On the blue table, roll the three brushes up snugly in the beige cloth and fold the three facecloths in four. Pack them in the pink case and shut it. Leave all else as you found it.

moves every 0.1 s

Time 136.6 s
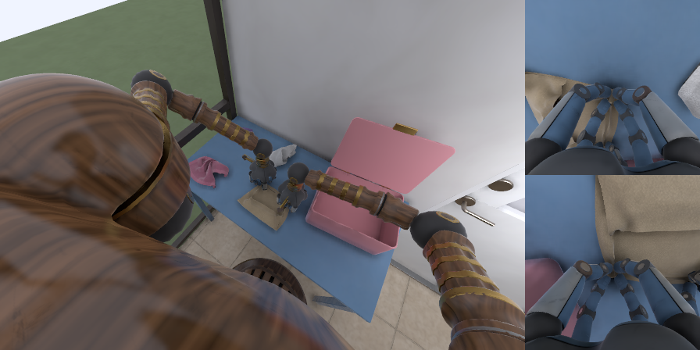C558 R533716343500600499483500599012t500488679i516500679m500519679r482500679e613620281 L500716373500600501483499599011t500512679i516500679m500482679r483500679e417582378 E535558

R498500498t500505500i494500500m500495500r505500500 L500500496t500495500i496500500m500505500r505500500
Rt500506500i494500500m500494500r505500500 L500500496t500494499i495500500m500505500r505500500
R498501498t500504499i499499499m500493499r506500499 L500501496t500493499i494501500m500505500r506501500
Rt500501498m501492499r508500499 L500501496t500498498i498501499m500506499r502501499
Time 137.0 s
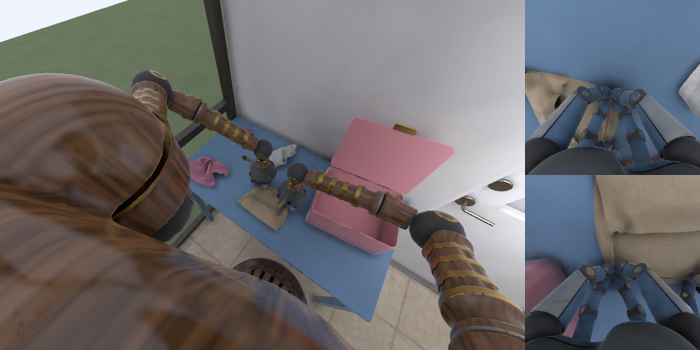C558 R532716343500600499483501599005t500490681i514502681m499515680r484501681e613620281 L501716372500600501483499599005t500511681i515499681m500486680r485499681e417582378 E535558

Rt500501498m501492498r503499498 L500502496m500507499
R499502498m500493499 Lm500508499
Rt500507497i492500497m500493496r508500496 Lt500494497i494500497m500504497r506500497
Rt500510495i487500494m500490493r513500494 Lt500490496i490499495m500507495r511499495
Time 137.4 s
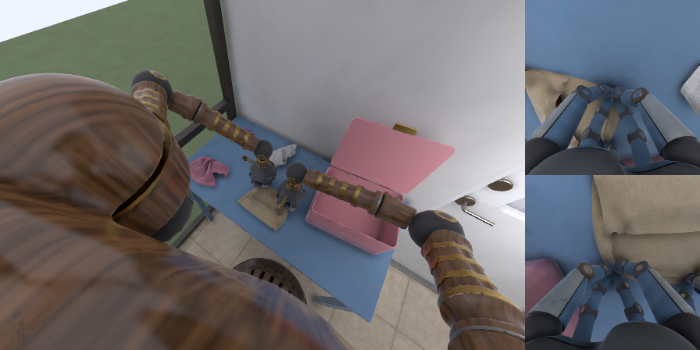C558 R532716343500600500483500599003t500488680i515500680m499510680r485500680e612620281 L501715372500600501483500599003t500513681i516501680m500490681r485501680e417583378 E535558

Rt500512494i485500492m501488492r516500492 Lt500487494i485499493m500512492r515499492
Li485500492r515500492
hold
hold
Lt500489494
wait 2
R499497497501500500500 L498496496501500500500
R498493495503500499500 L496491493502500499500
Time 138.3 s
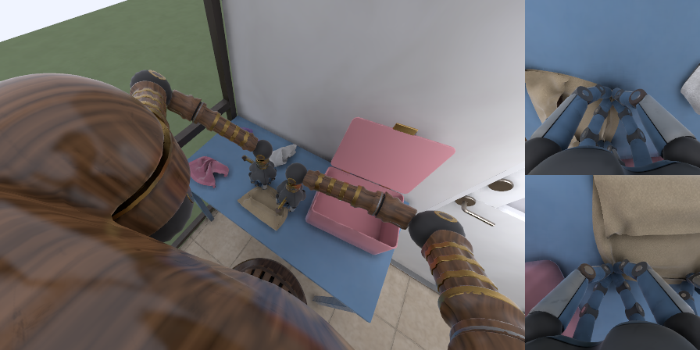C558 R531715342500600500483500599002t500490680i514501680m499511680r486501680e612620281 L500715371500600501483499599003t500510680i515499680m500488680r485499680e416582377 E535558

R497489494503500498500e501496502 L496487493503500498500
R497487494503500498500e501494503 L496486493503500498500
R497489494503500498500 L495488492503500498500
R496491493503500498500 L494489492503500498500
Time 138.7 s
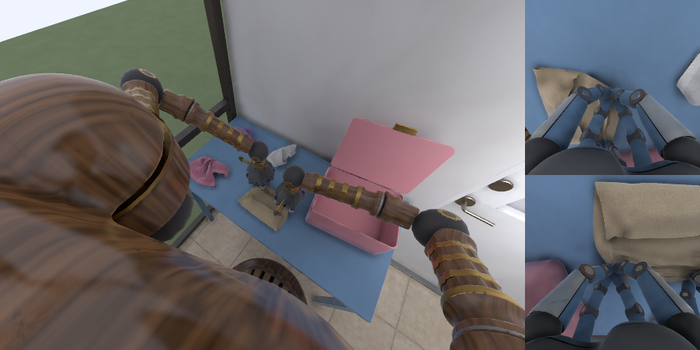C558 R530711340504600505483495598001t500490680i514501680m499510679r486501680e614618281 L498710368504600506483495598003t500510680i515499680m500488680r485499680e411580375 E535558

R495491492503500498500 L494489491503500498500
R495491492502500498500 L494490491503500498500
R495491492502500498500 L494490491503500498500
R495491492503500498500 L494490491503500499500
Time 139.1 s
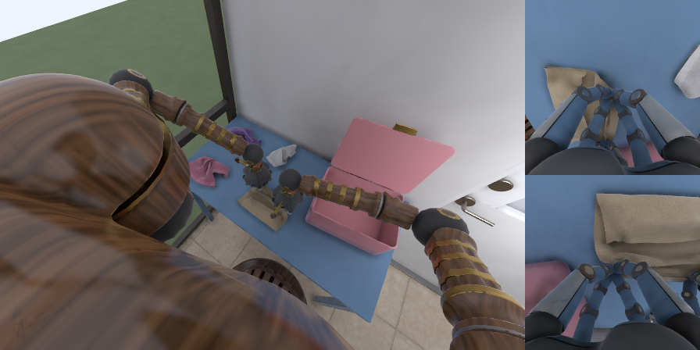C558 R528707337507599509483492598001t500490680i514501680m499510680r486501680e614618282 L496706365507599510483491598003t500510680i515499680m500488680r485499680e405579372 E535558

R494491491503500498500 L494490491503500499500
R495492492503500498500 L494490491503500498500
R495493492503500498500 L494490490503500498500
R494493491503500497500 L493492490503500498500
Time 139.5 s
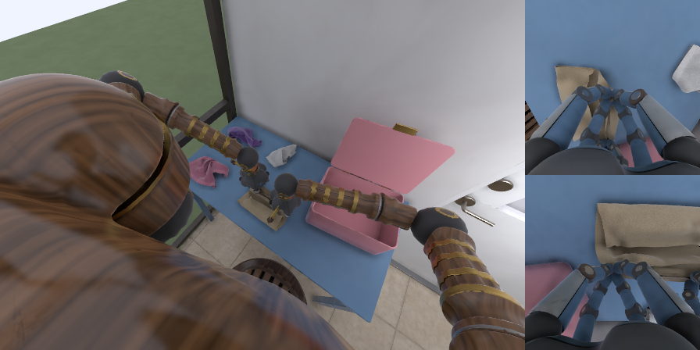C558 R526705334510599514482488598001t500490680i514501680m499510679r486501680e613618282 L493702361510598515482487598003t500510680i515499680m500488680r485499680e399578370 E535558

R494494490503500497500e495499505 L492494489503500498500
R494495491504500498500e496499504 L492495488503500498500
R494496491504500498500 L493495488504500497500
R494496490503500498500 L493494488504500497500
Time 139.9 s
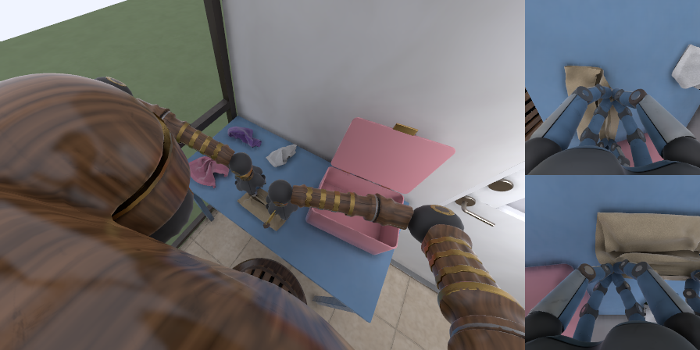C558 R523703331513597519482483597001t500490680i514501680m499510679r486501680e611617284 L490700357514597520482483597003t500510680i515499680m500488680r485499680e393580365 E535558

R494496490503500497500 L492495488503500498500
R494496491503500497500 L492495489503500498500
R493496490503500498500 L492495488503500498500
R494496491503500498500 L493495489503500498500
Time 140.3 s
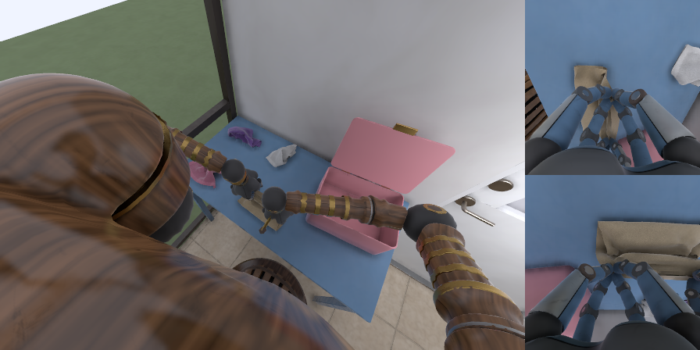C558 R520702327517596524481479596001t500490680i514501680m499510679r486501680e609618285 L486699353517596524481479596003t500510680i515499680m500488680r485499680e386581359 E535558

R497497494 L496497492502500499500
R499498497501500499500 L499498497
hold
hold
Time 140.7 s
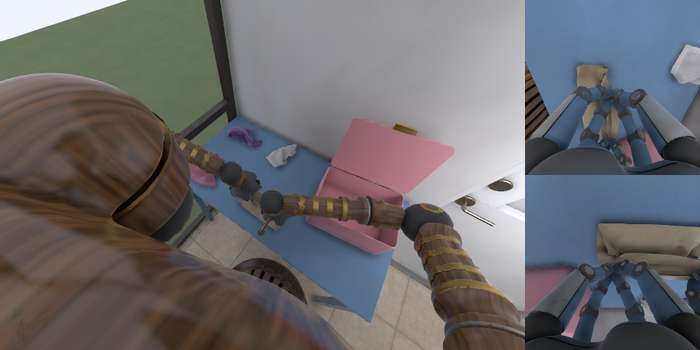C558 R520701327518595525481478596001t500490680i514501680m499510679r486501680e607619286 L486698352518595525481478596003t500510680i515499680m500488680r485499680e384582357 E535558

hold
hold
R498499496501500500500 L498500495501500499500
R496501493 L496501492502500499500
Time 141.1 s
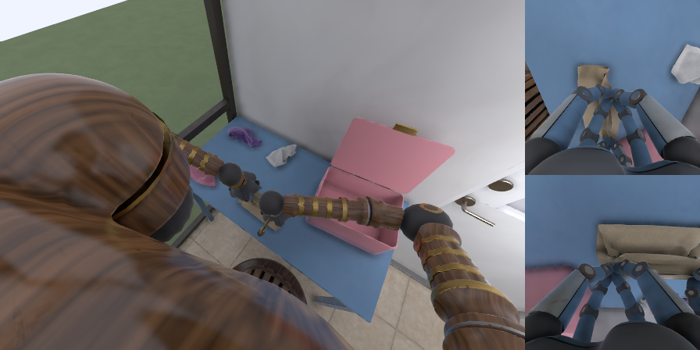C558 R519702326518595526481478596001t500490680i514501680m499510679r486501680e607619285 L485699351518595526481477596003t500510680i515499680m500488680r485499680e383583356 E535558

R495501492502500499500 L494502491502500499500
R496501493 L495502491502500499500
R497502493501500499500e494501502 L495503491
R496502493502500499500 L494503492501500499500e489512483
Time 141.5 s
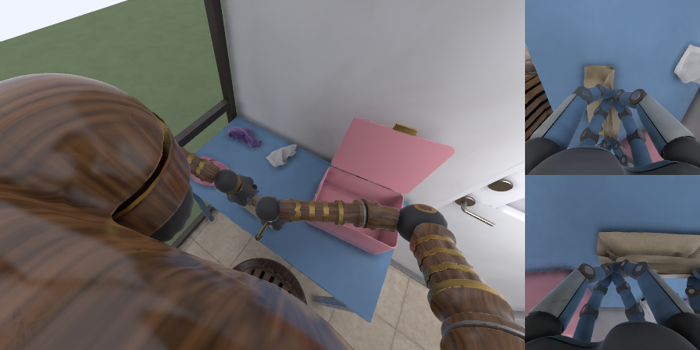C558 R517703323519594528480476595001t500490680i514501680m499510679r486501680e605620286 L483701348520594528481475595003t500510680i515499680m500488680r485499680e380586353 E535558

R496501493502500499500 L494503492502500499500e478522468
R495501492501500499500 L494502491e473532454
R495501492501500499500 L494502491502500499500e472539439
R496501493502500499500 L495502492e475541432
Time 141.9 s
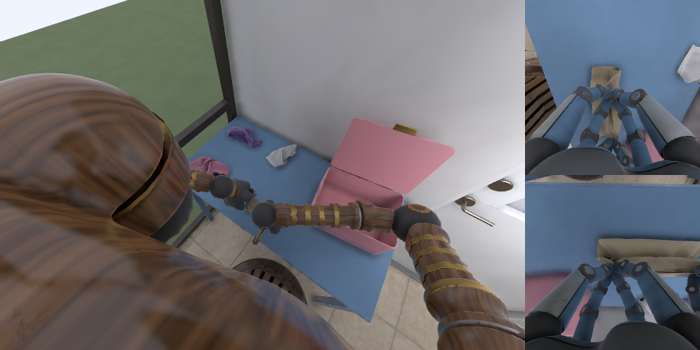C558 R515704321521593530480474595001t500490680i514501680m499510679r486501680e603622286 L480703345521593530480474594003t500510680i515499680m500488680r485499680e369598333 E535558

R497501493502500499500 L497501494501500499500e484535440
R497503493501500499500 L499500497e492525456
R498502496501500499500 L499500498501499500500e497514476
Le499505492
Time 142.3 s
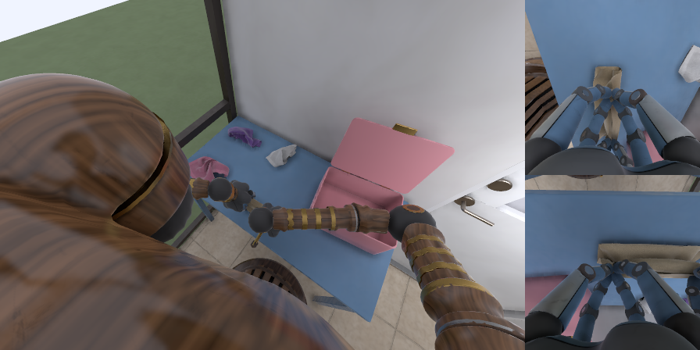C558 R514706319522592532479473594001t500490680i514501680m499510679r486502680e601623287 L479703344521593531480473594003t500510680i515499680m500488680r485499680e365609314 E535558

L500499499
hold
hold
L500498499
R501498499 L501498500 B499501500
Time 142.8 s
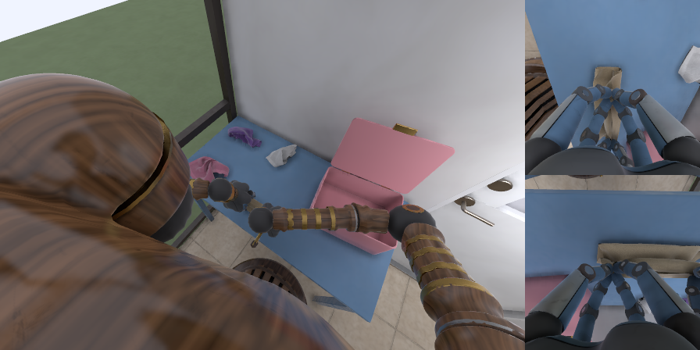C558 R514705319522592532480473594001t500490680i514501680m499510679r486502680e601623287 L479703344521593531480473594003t500510680i515499680m500488680r485499680e365609314 E535558

R502499501 L502498502 B497501500
R503499504 L503498503 B495500500
R504498505 L504498504 B492499500
R506498506 L506498506 B490500500
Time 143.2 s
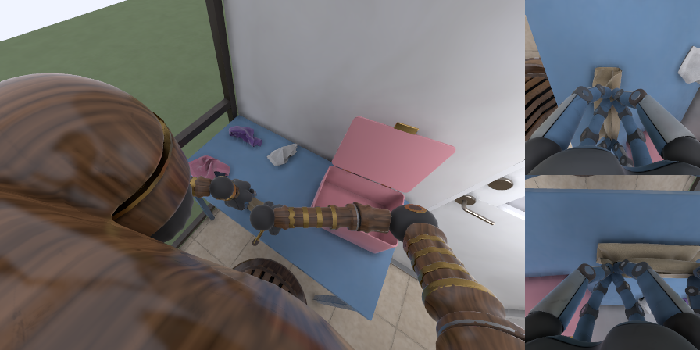C558 R515706321522592531480473594001t500490680i514501680m499510679r486502680e602622286 L481703346521593531480473594003t500510680i515499680m500488680r485499680e366610315 E535558

R507498507 L507498507e505505507 B489500500
R507498509 L507498509e506506507 B488500500
R508498510 L508499511e507506509 B486500500
R509498511 L509499511e507505511 B485500500
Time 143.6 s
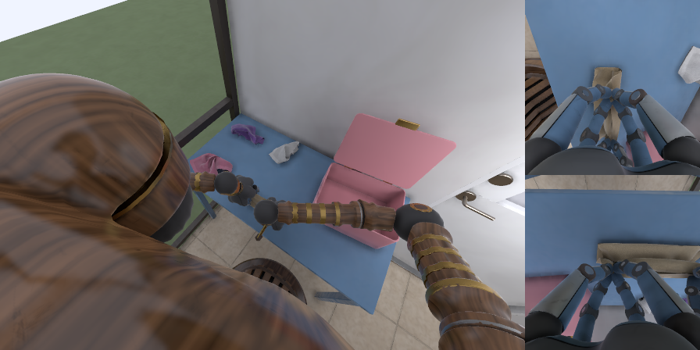C558 R519705326522592531480473594001t500490680i514501680m499510679r486502680e604621287 L484703351521593531480473594003t500510680i515499680m500488680r485499680e369612319 E535558

R509499511 L509498511e508506510 B485500501
R509499510 L509497511 B485500501
R509498511 L509498511 B485500500
R509498511 L509498511 B485500500
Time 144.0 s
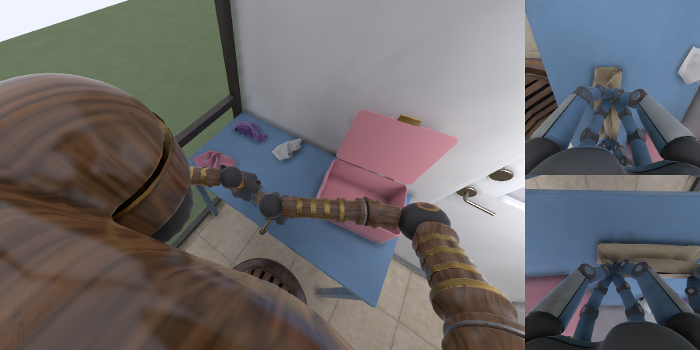C558 R523705332522592531479473594001t500490680i514501680m499510679r486502680e607619287 L488703357521593531480473594003t500510680i515499680m500488680r485499680e372613324 E535558

R509498510e503495502 L508498509 B486500500
R507498509e503495502 L507498509 B487500500
R506498508e502497501 L506499508 B489500500
R506499506 L505498507 B491500500
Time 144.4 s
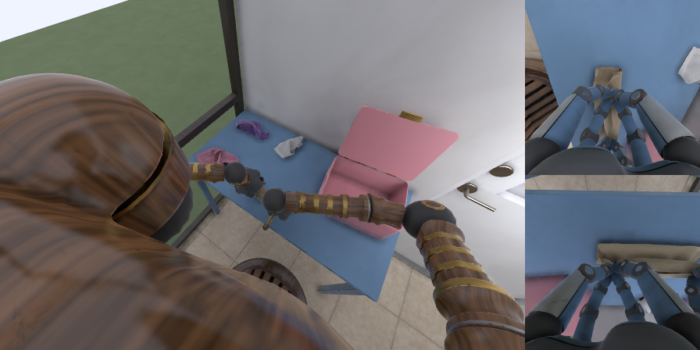C558 R526705336522592532479473594001t500490680i514501680m499510679r486502680e608617288 L491703361521593531480473594003t500510680i515499680m500488680r485499680e375615328 E535558

R505499504 L505498505 B493500500
R503498503 L504498503 B495500500
R502498501 B497500500
L500498500
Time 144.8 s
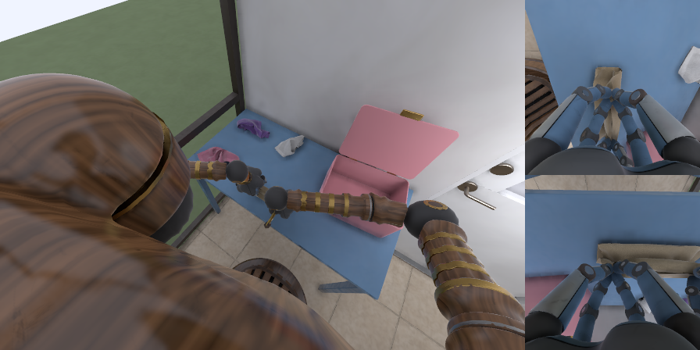C558 R527705337522592531480473594001t500490680i514501680m499510679r486502680e609616287 L492703362521593531480473594003t500510680i515499680m500488680r485499680e376615329 E535558

hold
hold
hold
R499499497501500499500 L498500496502500499500e498497500
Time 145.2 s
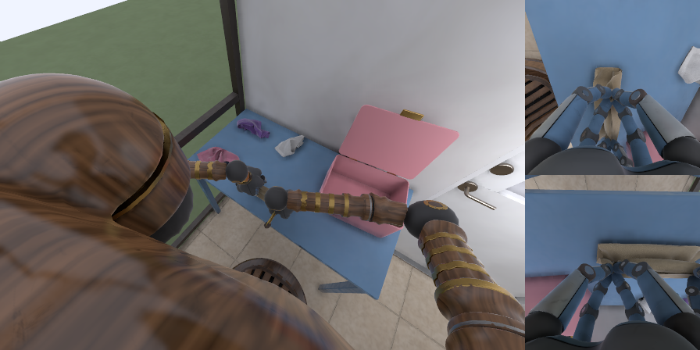C558 R527705337522592532480473594001t500490680i514501680m499510679r486502680e609616287 L492703362521593531480473594003t500510680i515499680m500488680r485499680e376615329 E535558

R497500495503500498500 L497502494503500498500e496494500
R496501494503500498500 L496502494503500498500e495494499
R497501494503500498500 L496502494503500498500e496495499
R498501494503500498500 L496503493503500498500e496495499
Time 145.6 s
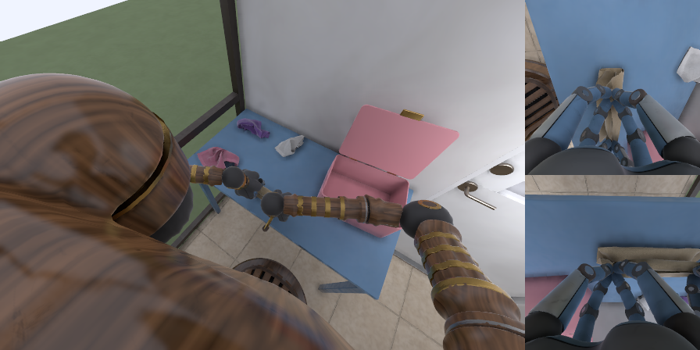C558 R526706336525590535479470593001t500490680i514501680m499510679r486502680e607617287 L491705361524590535479469593003t500510680i515499680m500488680r485499680e374612329 E535558

R497501495503500498500 L497502494503501498500e496495499
R497501495503501498500 L497502494503501498500e496495499
R497501495503501498500 L497503493502500498500e497495500
R497501494503500498500 L496502494503500498500e497496498
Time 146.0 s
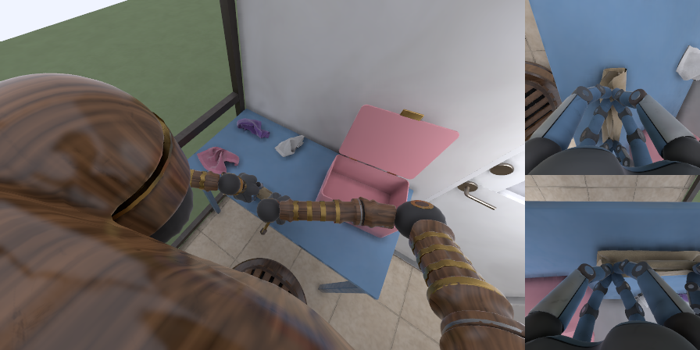C558 R524707334528588539478466591001t500490680i514501680m499510679r486502680e604619288 L489707358527588539478466591003t500510680i515499680m500488680r486499680e372610328 E535558

R498501495503500498500 L496502494503500498500e497497497
R498500496 Le498498499
L500499498
hold
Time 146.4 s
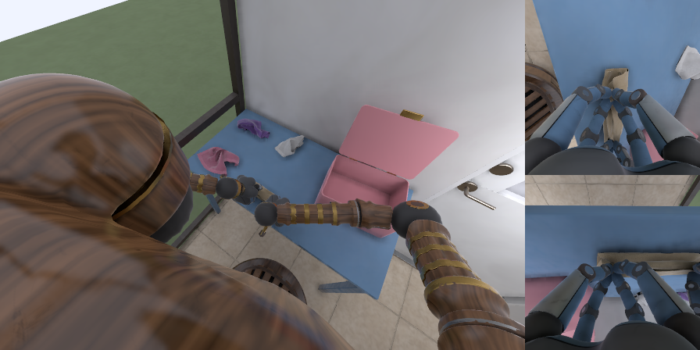C558 R524708333529586541478464591001t500490680i514501680m499510679r486502680e603620288 L488708357529587541478465591003t500510680i515499680m500488680r486499680e371609327 E535558

R501499499
hold
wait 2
R501498498 L500498498
hold
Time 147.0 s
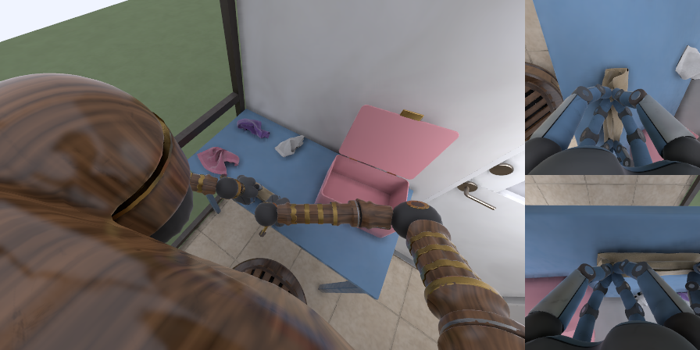C558 R524708333529587541478464591001t500490680i514501680m499510679r486502680e603620288 L488708357529587541478465591003t500510680i515499680m500488680r486499680e371609327 E535558

hold
hold
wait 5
R500501498499500501500 L500500498499500501500e504498509
R500502498498500502500 L500502498498500501500e507494517
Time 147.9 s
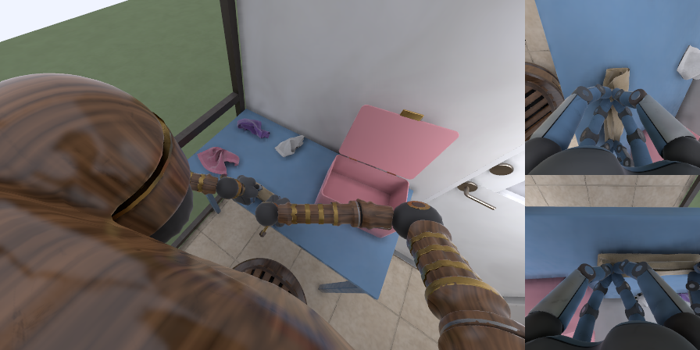C558 R524708333529587540478465591001t500490680i514501680m499510679r486502680e603620288 L488708357528587540478465591003t500510680i515499680m500488680r486499680e372608329 E535558

R500503498497500502500 L500503498498500502500e508492520
R499503498497500502500 L500503498498500502500e509493519
L499501498498500501500
hold
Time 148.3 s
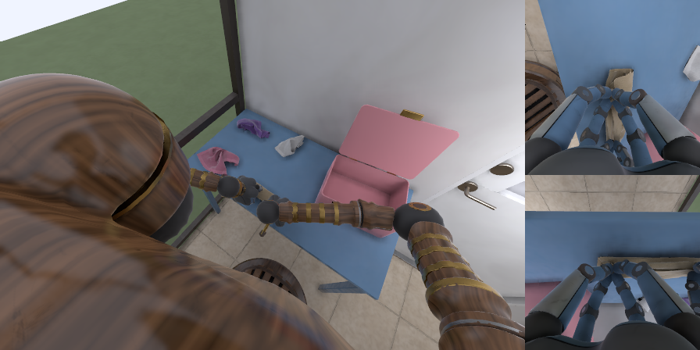C558 R523710332526589537479468592001t500490680i514501680m499510679r486502680e604620287 L488710356526589537478468592003t500510680i515499680m500488680r486499680e374605335 E535558

hold
hold
hold
R501499498
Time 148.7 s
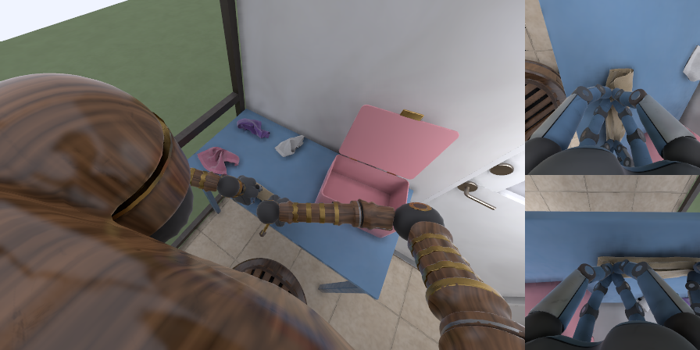C558 R523710332526589537479468592001t500490680i514501680m499510679r486502680e604620287 L488710356526589537478468592003t500510680i515499680m500488680r486499680e374604336 E535558

R501499497499500501500t500505496i491499494m501494495r509498494 L499499499500500501500t500494495i491501494m500508494r510501494
Rt500496498i500499497m501504498r500498497 L499499499499500501500t500504497i500501497m500498497r500501497
R500499497t500488500i507499499m501511500r493498499 L499499499t500513500i506501499m500491499r494501499
R500499497t500489500i508500500m501512501r492499500 Lt500511500i507500500m500490500r492500500
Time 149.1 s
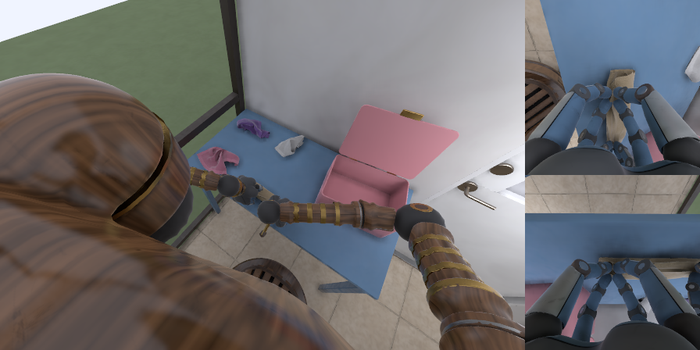C558 R523710331525590536479468593015t500482679i517500678m500516678r483500678e604620286 L487710356526590536479469593016t500519679i518500678m500484678r483500678e374604336 E535558

R500498497499500500500i507500501 L499498498500500501500r493500501
R500498497499500501500m500503501 L498498498499500501500r497500501
R501499497i501500500r499500500
L499499499t500499500
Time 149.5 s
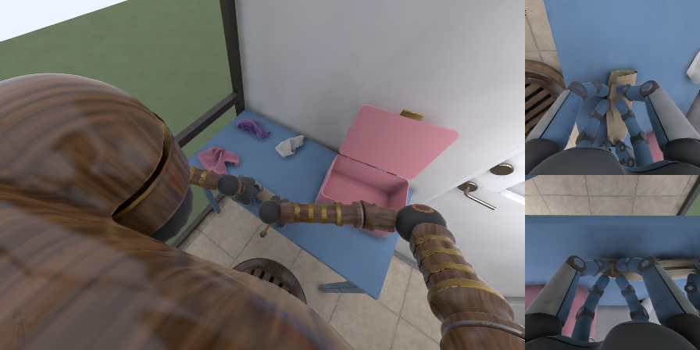C558 R524710331525590535479469593025t500478679i522500679m500522679r478500679e605621286 L487710356525590535479470593025t500522679i522500679m500478679r478500679e374603337 E535558

R500499497499500500500 L499499498499500501500
R498499496498500501500 L498499497
R498499495498500502500 L498499497498500501500
R498499494498500502500 L497499496498500502500m500501500
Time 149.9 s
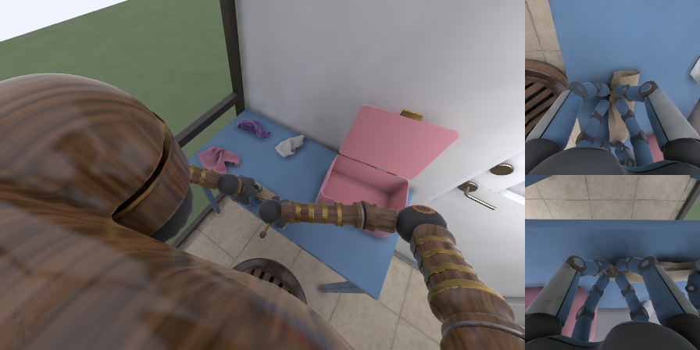C558 R523711329523592533480471594025t500478679i522500679m500522679r478500679e606621285 L486710355523591533479471594024t500521679i522500679m500478679r478500679e375602338 E535558

R498499494498500502500 L497499496498500502500
R498499494498500502500 L497499495497500502500
R498499495498500501500 L497499496
R499500495498500501500 L498499496498500502500
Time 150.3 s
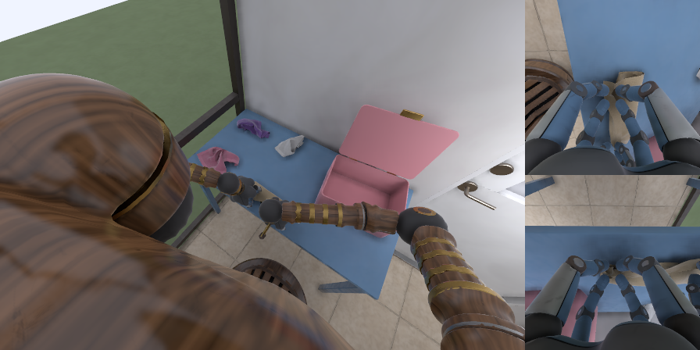C558 R522711327521593530480474595025t500478679i522500679m500522679r478500679e606622284 L484711354521593530480474595023t500521679i522500679m500479679r478500679e375600340 E535558

R498500494497500502500 L497499496498500502500
R498499494497500502500 L497499496497500502500
R498499494498500502500 L497499496497500502500
R498500494498500502500 L497499496498500502500
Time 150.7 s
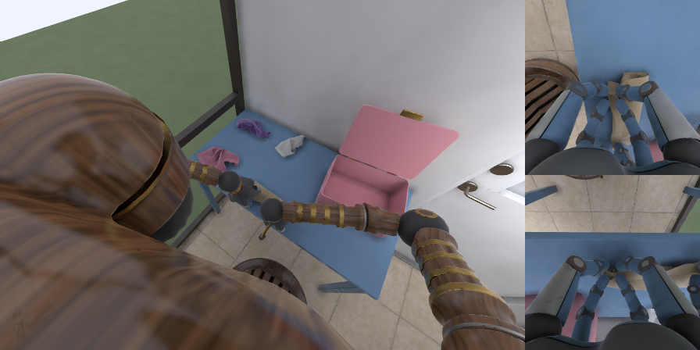C558 R521712325518595526481477596025t500478679i522500679m500522679r478500679e607623283 L483711352518595526481477595023t500521679i522500679m500479679r478500679e376599342 E535558

R498500494498500502500 L497500495498500502500
R498499495497500502500e500499501 L497500495497500502500
R498499495497500502500 L498500496497500502500
R498500495498500502500 L498500496497500502500
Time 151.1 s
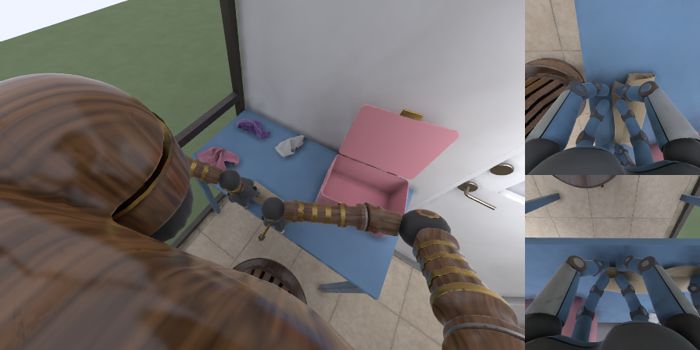C558 R520712323516596523482480596025t500478679i522500679m500522679r478500679e608622283 L481712351516596523481480596023t500521679i522500679m500479679r478500679e378597345 E535558

R498500494497500502500 L497499496498500502500
R498499494497500502500 L497499495498500502500
R498499495498500502500 L498500496497500501500
R499500496 L499499497498500501500
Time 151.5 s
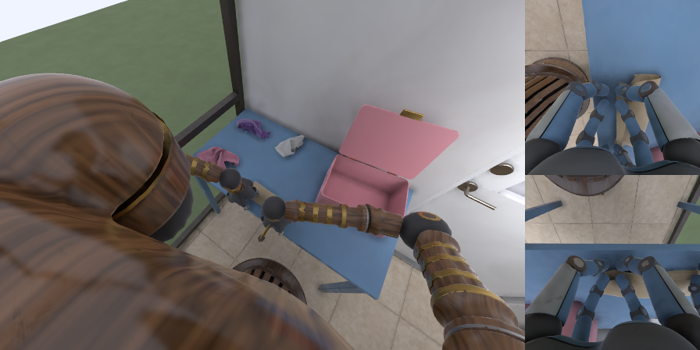C558 R518713321513597519482484597025t500478679i522500679m500522679r478500679e608623282 L480713349513597519482484597023t500521679i522500679m500479679r478500679e379596346 E535558

R500499498
L500498499
hold
hold
hold
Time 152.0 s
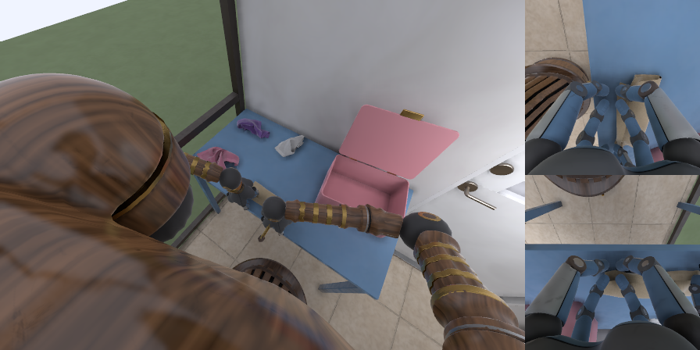C558 R518713321513597519482484597025t500478679i522500679m500522679r478500679e608624281 L480713349513597518482484597023t500521679i522500679m500479679r478500679e379596347 E535558

R500493498498500501500t500495500i505500500m500506500r495500500 L500493498499500501500e501498502
R500487497496500502500t500489500i511500500m500511500r489500500 L499487497497500502500e503493506
R499485497496500503500t500485500i516500500m500516500r484500500 L499485497496500503500
R499486497497499503500t500483500i518500500m500518500r482500500 L499486498496500503500
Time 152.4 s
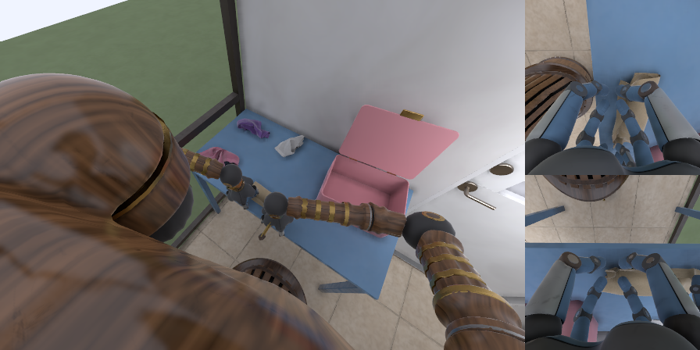C558 R518709320510598515483487598045t500467679i532500678m500531679r468500678e610622281 L479709349510598515482487598023t500521679i522500679m500479679r478500679e380592349 E535558

R499487499497496502500t500483500i518500500m500519500r482500500 L497484502497500503500
R499489503496492501500t500483500i518500501m500519500r482500501 L494484506497500502500
R498491507496487501500t500483500i518500501m500518500r482500501 L492483512497500502500
R498492509497484501500t500483500i518500500m500518500r482500500e500484512 L490483516497500502500
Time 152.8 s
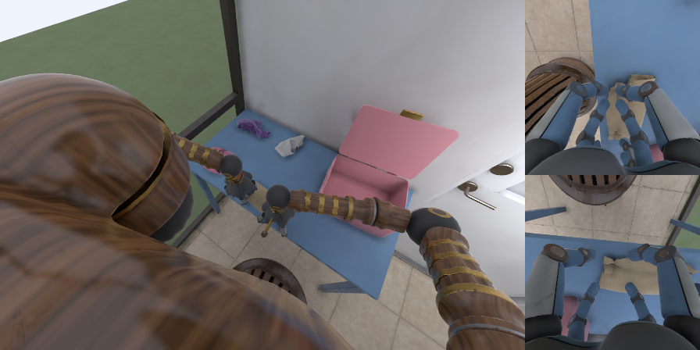C558 R517705321507599511474492596085t500447679i551500679m500552679r449500679e611619284 L477703351507599511482491598023t500521679i522500679m500479679r478500679e380583353 E535558

R498493509497483501500t500484500i518500500m500517500r482500500 L490483518497500502500
R498493510497482501500 L490483517497500502500
R498492510497483501500 L490483517498500502500
R498492510497483501500 L489483517498500502500
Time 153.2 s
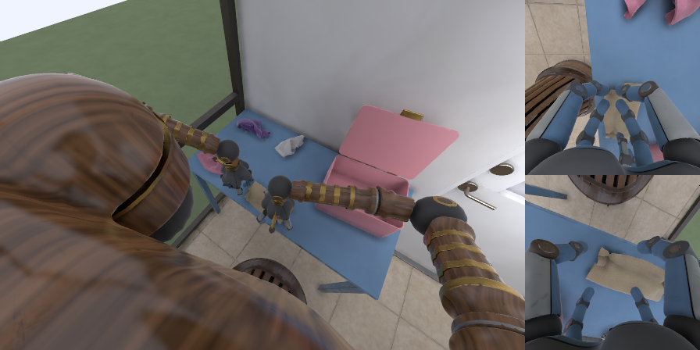C558 R516703326503600507449496586121t500429679i570500679m500570679r430500679e611612288 L473697358504600506483495598023t500521679i522500679m500479679r478500679e380571356 E535558

R498492510497483501500e497485511 L489483517497500501500
R498492509497483501500 L489482517497500501500
R498493509497483501500 L490482517498500502500
R498493510497483501500 L490483517498500502500
